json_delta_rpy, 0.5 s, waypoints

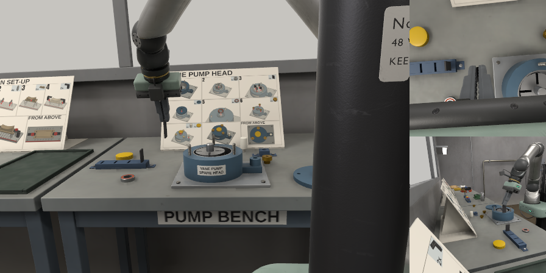R 550 401 149, 44 1 -90, 1 -100 0, 3. Camera -237 225 272, 97 9 -22, 8 -100 -4

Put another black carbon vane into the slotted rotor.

{"arm": {"position": {"x": -22.1, "y": -122.2, "z": -9.4}, "rotation": {"roll": -0.2, "pitch": 0.3, "yaw": -0.1}, "grip": 0.00}}
